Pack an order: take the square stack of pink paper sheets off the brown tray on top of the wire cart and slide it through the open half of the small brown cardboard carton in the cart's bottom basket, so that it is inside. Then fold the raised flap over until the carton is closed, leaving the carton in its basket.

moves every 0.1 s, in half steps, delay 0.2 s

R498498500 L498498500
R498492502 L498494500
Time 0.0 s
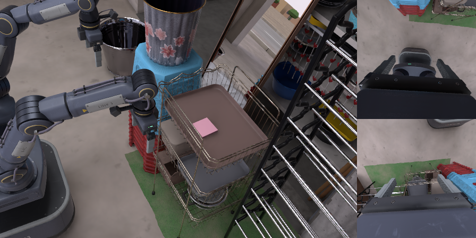C547 R493720426500600500455500589110e419681409 L442705508500600500545500410110e371680515

R498480502e502482500 L498480500e502482500
R498462502e500464500 L498462502e500462500
R498448500e502452500 L498448502e502452500
R498446500e504456503 L498448500e503456496
R498448500e502456502 L498448500e502456498
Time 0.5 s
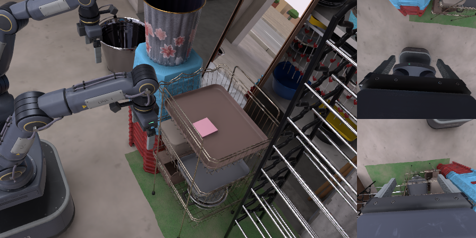C547 R493713426500600500455500589110e420675409 L442698508500600500545500410110e372674515

R498458502e500454500 L498458500e497454504
R498474502e498464500 L498476502e495464505
L498492502
hold
hold
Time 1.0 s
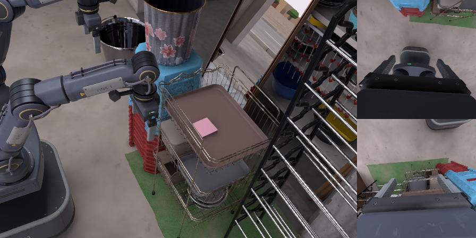C547 R493705426500600500455500589110e419666409 L442690508500600500545500411110e371664515

hold
hold
R503496507502516498490
R508492511505534497500
R517488519509556493500
R522484524513574492500
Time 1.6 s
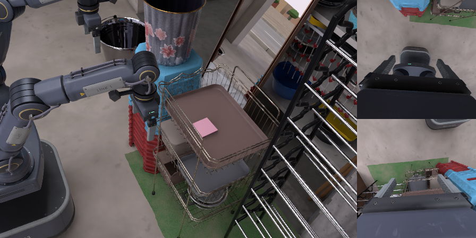C547 R494704427500600501462499593110e420666410 L442690508500600500545500410110e371664515

R526482527515584492500
R526482529515586492500
R528484529517588493500
R528486527519586495500
R526490527521584497500
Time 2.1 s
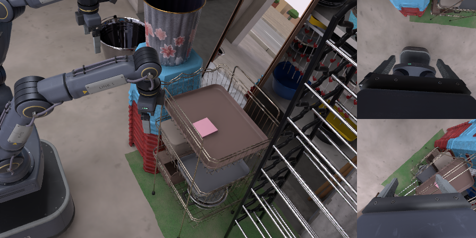C547 R500701433511599509530488595100e421667413 L442690508500600500545500410110e371664515

R528492529525586498500
R526492529526584500500
R526494527528582501500
R528496527528584501500
R526496527530582503500
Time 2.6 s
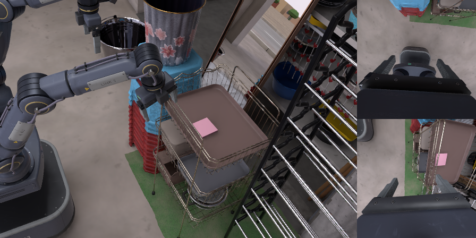C547 R508699440522596517585472544100e422667416 L442690508500600500545500410110e371664515

R526498529534580506500
R526502527537582506500
R526506527537578506500
R528506527539576507500
R537510533539576507500
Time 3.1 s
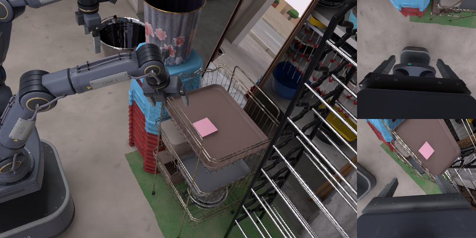C547 R516699447534591525591475467100e422667419 L442690508500600500545500410110e371664515

R550516539539572507500
R569524548532554503500
R583530550523536498500
R589538551511518494500
R584544546505508495500
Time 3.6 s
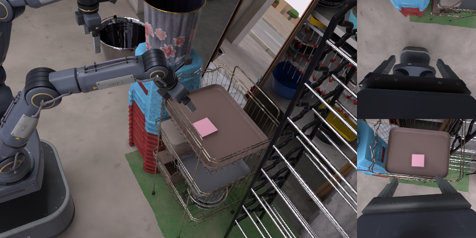C547 R530704457545584530557498418100e430673427 L442690508500600500545500410110e371664515

R572558540503504496500
R558568532500504500500
R540574525498502502500
R528584517495502505500
R520588511495504507500
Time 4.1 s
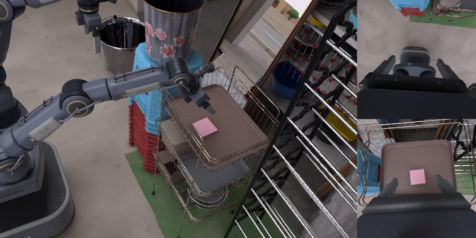C547 R549719467549582529550500414100e447692435 L442690508500600500545500410110e371664515

R515584509495504507500
R511568506497502508500
R505550505497500506500
R502528502
hold
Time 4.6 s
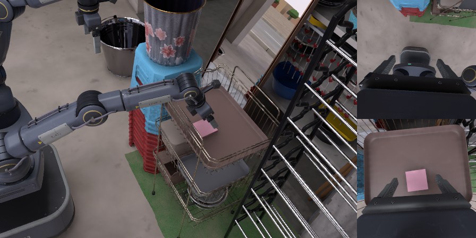C547 R554740470544587524548500413100e454705438 L442690508500600500545500410110e371664515

hold
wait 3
R496496501
R494496501
hold
hold
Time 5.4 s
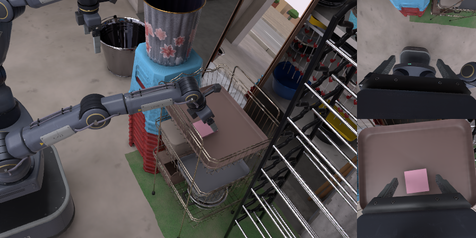C547 R554742470543587524549500413100e453705438 L442690508500600500545500410110e371664515

hold
R498510500500502502500
R498524500497502504500
R498536500497502506500
R498538502497500506500
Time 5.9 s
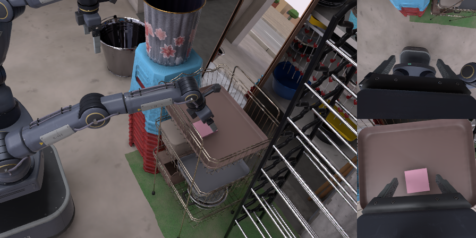C547 R554744470542588523548500412100e454706439 L442690508500600500545500410110e371664515

R498534502497500504500
R496526501497500504500
R496514499
R496512499500500502500
R496506499500500502500
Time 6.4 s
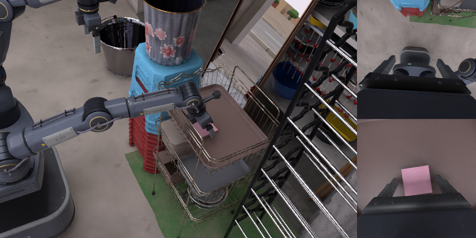C547 R554752471539590521548500412100e456711439 L442690508500600500545500410110e371664515

hold
hold
R496496499500500500460
R496498499500500500460
R498498500500500500460
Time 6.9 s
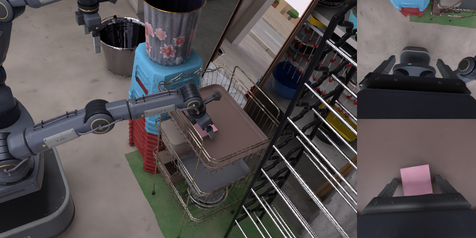C547 R554753470538590521548500412100e456713439 L442690508500600500545500410110e371664515

R498498502
R496500499500500500460
R496498499500500498460
R496498499500500498490
R498498502500500500490
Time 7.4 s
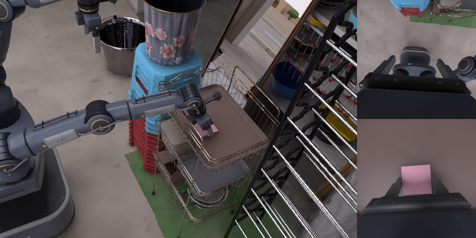C547 R554753470538590521548500412075e456712439 L442690508500600500545500410110e371664515

R498498500500500500490
hold
hold
hold
hold
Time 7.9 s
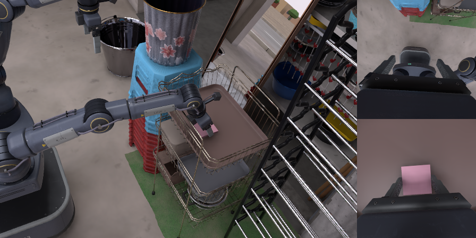C547 R554753470538590521548500412075e456712439 L442690508500600500545500410110e371664515

hold
R496482501500500498500
R494466501501500496500
R494456501503500494500
R496456499503500494500
R494452499503500494500
R492444499503500494500
R485422495503500492500
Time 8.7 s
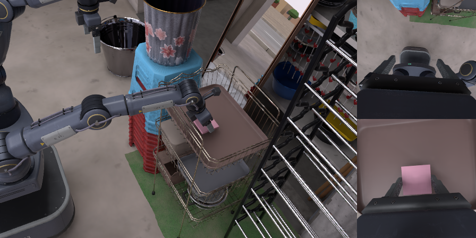C547 R553745471541588522548500412075e454705439 L442690508500600500545500410110e371664515

R479402490506500491500
R472390487506500489500
R466390482506498491500 L498500498498500498460
R453398476503496494500 L504514488493504495460
R440410468500494498500 L509530473487506492460
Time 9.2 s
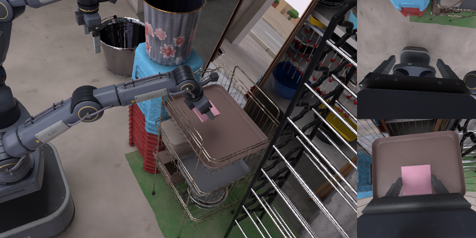C547 R549723468548584526548500412075e445690435 L442690508500600500545500410110e371664515

R425426461500492500500 L515548456480510487500
R416440456498490502500 L521562445473514481460
R409458448497488504500 L524568439469514479460
R410478445499484504500 L526568439469514479463
R415506439500480500500 L525566437469514481500
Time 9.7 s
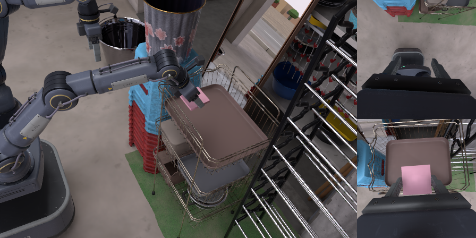C547 R531703459547583530554500416075e427670425 L446702498510598483536481409066e364662520

R417528438502476498500 L525568437469516479500
R425550437505476497500 L524568439469516479500
R431562440505474497500 L524566439469514479500
R434568446505474495500 L524566439469514479500
R434570448507476493500 L525566437469514479500
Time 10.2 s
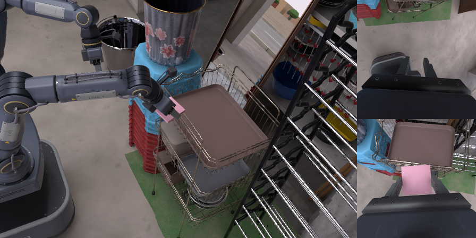C547 R511709443542582540569500427075e408661405 L453719482522587456518452414036e364663525

R435574455511478492500 L524564439469516479500
R435576463512478490500 L522562439469516481500
R434580469514480488500 L523562437471514481500
R435580475516482488500 L523560433471512481500
R437582479516482487500 L524552431475512482500
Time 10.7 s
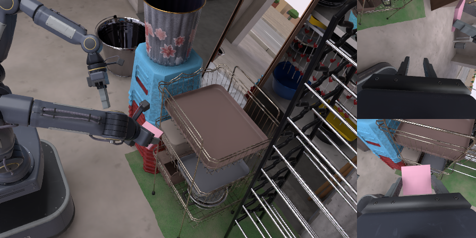C547 R494728431538574555582500443075e397661394 L459736465528567431497429430036e376671532

R436584483516482487500 L524542431478510484500
R436582485518482487500 L522532429482510487500
R438580486519484485500 L520530428482508489500
R451564488514488486500 L518524440485506491500
R465544490510490491500 L511518455489504492500
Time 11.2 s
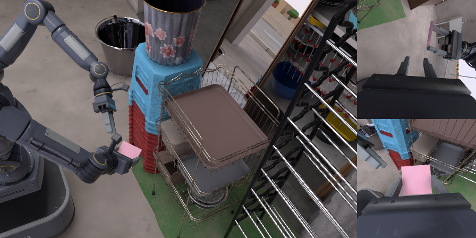C547 R478750426536560572590498456075e402662395 L465748447528548417480418446036e394687537

R481520495 L506508475
R492504501500498498500
R498498502
hold
hold
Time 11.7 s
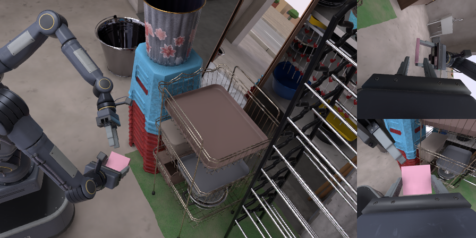C547 R472758424536553577592495461075e408664395 L468752439528541413476416452036e399693537

hold
L498496502
R500500502 L496496501
hold
hold
hold
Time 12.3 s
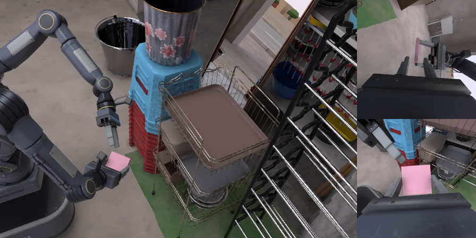C547 R472759425535553577592495461075e408664395 L468752439528541413476416452036e399693537

L504506490
L508512477
R498498500 L512520462498502500500
L512522453
L513520458
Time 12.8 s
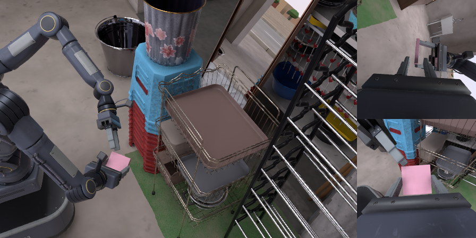C547 R472759425536553577592495461075e408664395 L469754435527541413475415452036e402696534

L509512467
L505508481
L499502492
hold
L498498502500500500464
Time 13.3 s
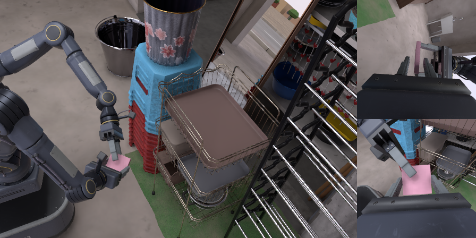C547 R472759425536553577592495461075e408664395 L472758427527541413475415453036e406700528

L498498502
hold
hold
hold
hold
hold
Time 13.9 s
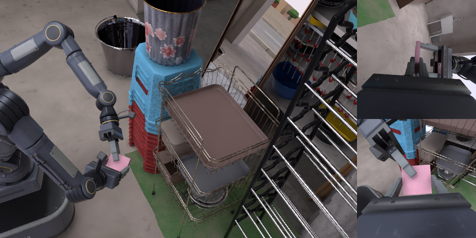C547 R472759425536553577592495461075e408664395 L472758427527541413475415453009e406700528

hold
R498496500500500500523
hold
hold
hold
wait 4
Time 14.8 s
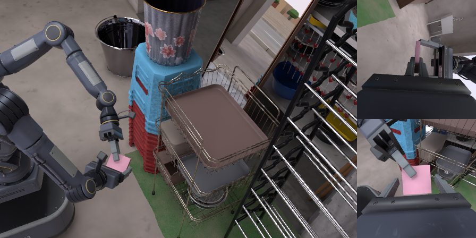C547 R472759424535553577592495461098e408664395 L472758427527541413475415453009e406700528

R499502504502496502500 L498500502501506494500
R498510510503492507500 L496504501505516485500
R500514514504488511500 L493510503508524475500
R500512514506486511500e546518516 L491512503511528471500
R500510512506484511500 L491514505511532469500
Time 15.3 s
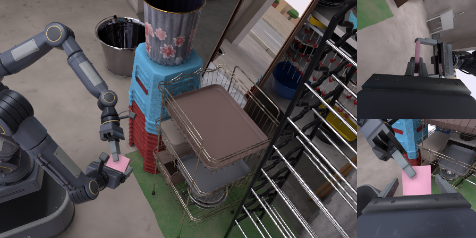C547 R472760426529553579594500466098e413665396 L471759428522541412462420453009e407702529

R500510510506482513500 L491514505511536467500
R499506506506480513500 L491516505511536467500
R497504504506480511500 L491516505512536465500
R496502501506478511460 L491516505512536465500e509512483
R494502499504478511460 L491516507512536465500e509510483
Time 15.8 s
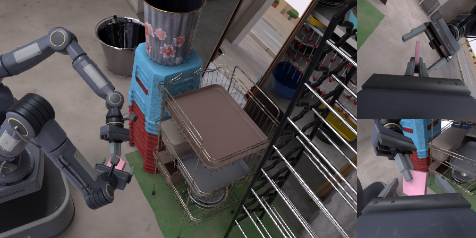C547 R473763428510551586598512482098e424671399 L469763429507546412429441463009e409706527

R491500494505478509460 L493516507511534467500e506510487
R489498494503480507500 L493516507509534467500e509512485
R487498492503480507460 L493514505509532469500e507510485
R487496492501482506460 L493512505509528473500e506508487
R489498494501486504460 L495510503507520481500e504506490
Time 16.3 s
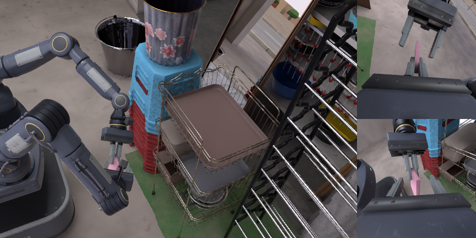C547 R470763427489548587598521501057e432676400 L468768430495554416406469485009e411709523

R492498499502494502460
R496498499500498500465
hold
hold
L498498502
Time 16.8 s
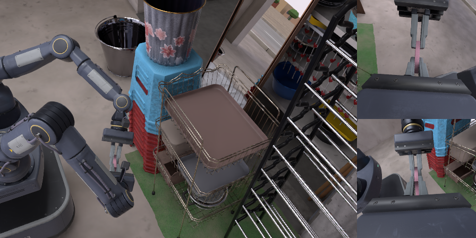C547 R469763426482547586597523508009e433677400 L467770430493557418403477493009e412709522

hold
hold
L498498502500500500523
hold
hold
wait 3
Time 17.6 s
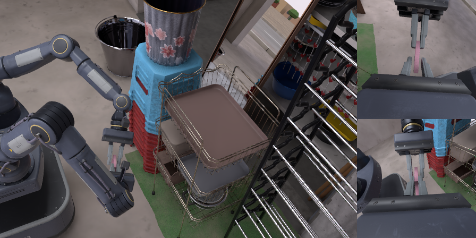C547 R469763426482547586597523508009e433677400 L467770431493557418403477493032e412709522

R501500492500504498500 L499492508500500500508
R506504479500510498500 L501484518
R513516480501520496500 L494472537500500498520
R521532497501528492500 L482462558
R525544520500534490500 L463456567
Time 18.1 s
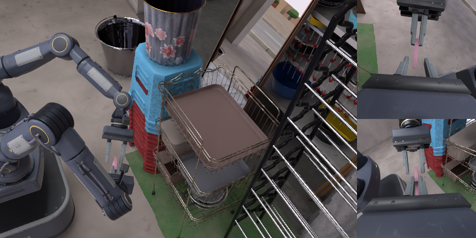C547 R471765423489547588598521501009e433678398 L467767434493557418403477493054e410707525

R526550539500536490500 L443462564
R529554547500538490500 L429466559
R528554551500538490500 L423468558
R526554551500538490500 L424466556
R526554551500538490500 L426468557
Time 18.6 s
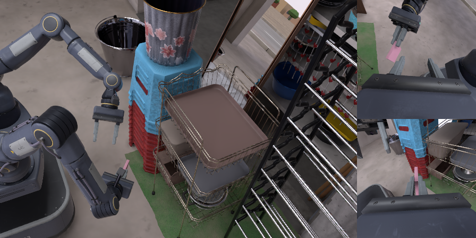C547 R478778432521546586594513470009e436681399 L453757451493557418403478492060e398695541

R527554547500536490500 L437472548
R526554549502536490500e543544523 L451478537
R528554549502538490500 L470488521
R530556550500538490500
R533558548500536490500 L496498501
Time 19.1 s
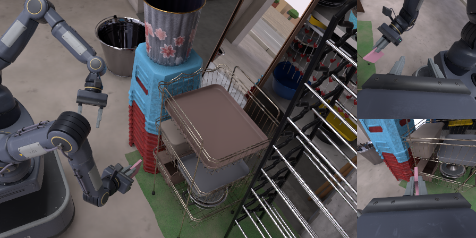C547 R486793445552542574580506440009e446690403 L439751462493557418403478492060e384687551

R539560549499532492500
R545558548501528492500
R551556545501524494500
R549548536501516494500
R539536531501510496500
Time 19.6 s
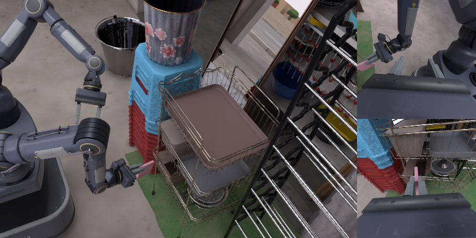C547 R496809457573539557561501421009e458709415 L439751462493557418403478493060e384687551

R525522518500508498500
R511506508
hold
hold
hold
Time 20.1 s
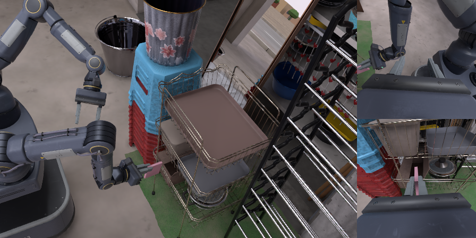C547 R502815461577537552556500417009e460715420 L439751462493557418403478493060e384687551

R512502512500504498500
R528506525500506498500
R543510535500506500500
R553512537500506500500
R556514540
R559512538
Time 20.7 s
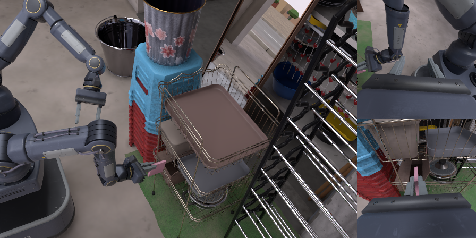C547 R509817466579537550553500415009e461719424 L439751462493557418403478493060e384687551

R559512536
R557512536
R555516535500502500500
R552520531
R543530523498504502500
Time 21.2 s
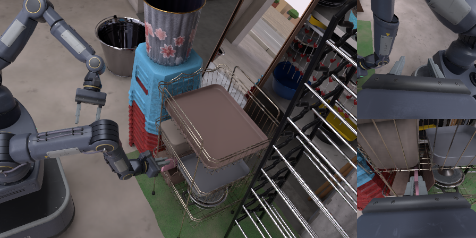C547 R525821476579537549553500415009e462726430 L439751462493557418403478493060e384687551

R534538518495502505500
R518546513495502507500
R509552506494502509500
R506558503494500509500
R506554503494500509500
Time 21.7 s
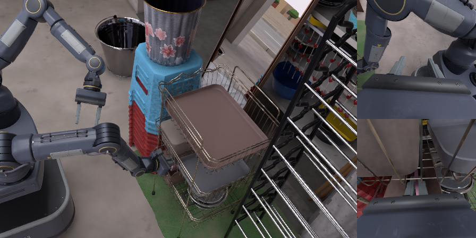C547 R534831482578541546551500414009e462736434 L439751462493557418403478493060e384687551

R504546503494500509500
R504538503495500507500
R502520500497500504500
hold
R498498500
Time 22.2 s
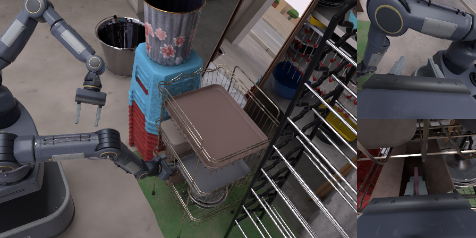C547 R535844483575550544551500414009e462745436 L439751462493557418403478493060e384687551

hold
R498498502500500500511
hold
hold
hold
hold
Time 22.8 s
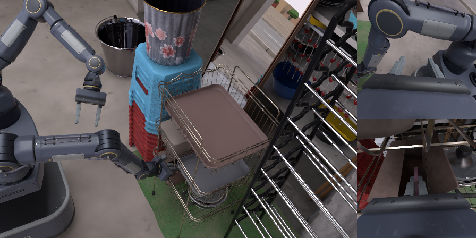C547 R535844483575550544551500414009e462745436 L439751462493557418403478493060e384687551

hold
hold
hold
R486488489500500500480
R471476477e503464496
R457464468
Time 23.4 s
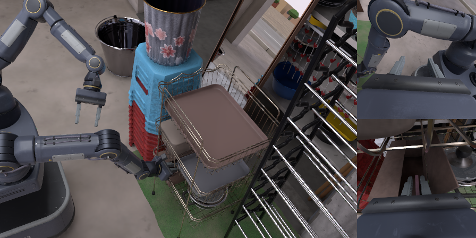C547 R534844482575550544551500414020e462744436 L439751462493557418403478493060e384687551

R447458465
R449458453500498500500
R462460445500496498500
R493474430503492496500
R526488427503488496500
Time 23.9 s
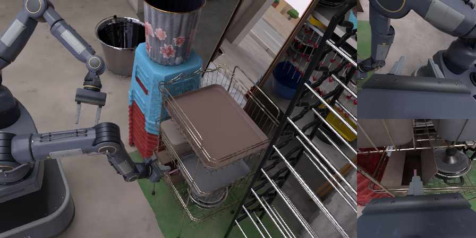C547 R523834471574550545552500414000e462729430 L439751462493557418403478493060e384686551

R551498439503486496500
R563498464503488496500
R565502501
R560500530
R529500556
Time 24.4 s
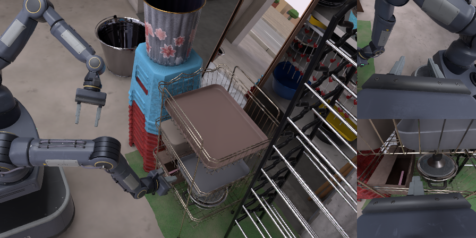C547 R535833460571546553559500420000e463734417 L439751462493557418403478493060e384686551

R497498564
R475498567
R471500566
R474510559
R480522547
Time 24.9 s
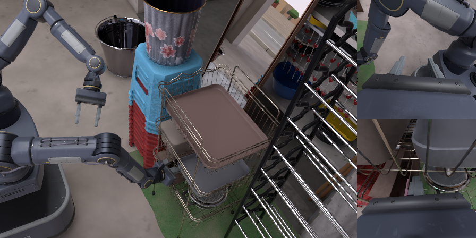C547 R535833475571547553559500420000e463736427 L439751462493557418403478493060e384686551

R487532532
R492536521
R496530510
R499520504
hold
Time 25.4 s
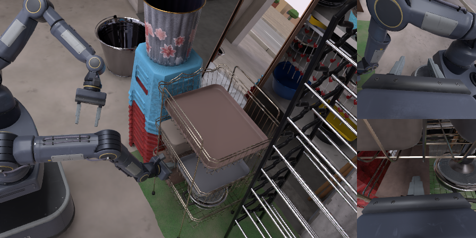C547 R532841483571547552559500419000e462743433 L439751462493557418403478493060e384686551

R498502500
hold
R498500500
R496498499
R491484494
R482466487
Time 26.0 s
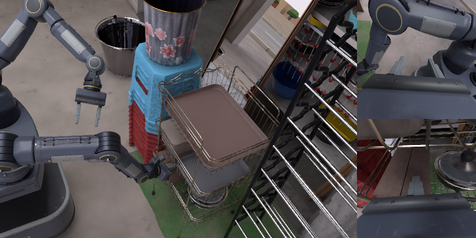C547 R532842483571546553559500419000e462744433 L439751462493557418403478493060e384686551

R471450477
R459448465500500500540e498430488
R443446450500500500540e497430479
R431450440500500500540
R424454435500500500540
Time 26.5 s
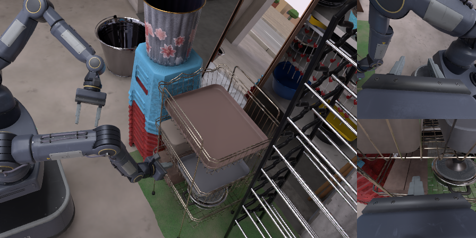C547 R523831476571547552559500419000e462729430 L439751462493557418403478493060e384687551

R424456435500500500540
R424458435500500500540
R428458435500500500540
R441468450500498500540
R459476465500498500540
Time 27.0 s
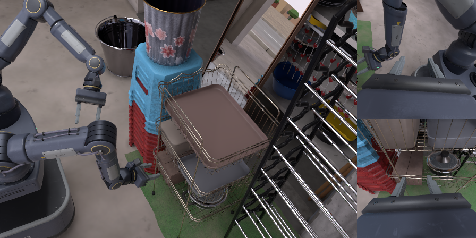C547 R504820459571547552559500419068e460715419 L439751462493557418403478493060e384687551

R479488482500500500528
hold
hold
hold
hold
